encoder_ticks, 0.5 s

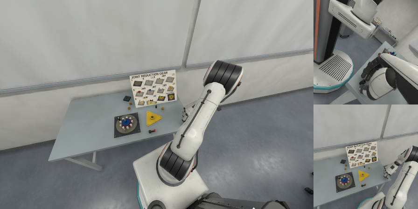R joints 63 39 103 -136 -91 44, 281 -333 34, -1 6 -100, 0 100 6, 22, tips 22 45 177, 33 88 178, 9 88 178, -14 57 94, -31 55 85. Torso joints 542. Camera 8 119 804, 56 -30 -77, -47 -88 0
2767,2489,3216,504,1012,2552,22,22,45,177,33,88,178,9,88,178,-14,57,94,-31,55,85,542

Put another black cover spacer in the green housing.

2765,2489,3219,504,1015,2551,16,22,50,177,33,84,178,9,84,178,-14,57,94,-30,55,85,542
